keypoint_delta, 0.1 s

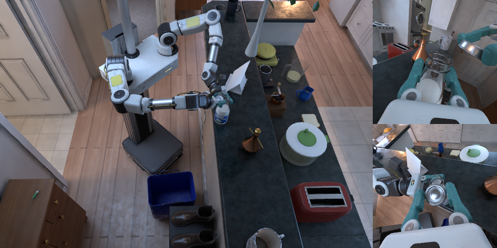R 182 953 776, 69 50 52, 60 0 -80, 41. L 224 1015 799, 39 0 -92, -92 0 -39, 43. Camera 2340, 2 83 55, 100 -3 0

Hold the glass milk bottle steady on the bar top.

R519508514508498493496498508 L500500500508500504491500497
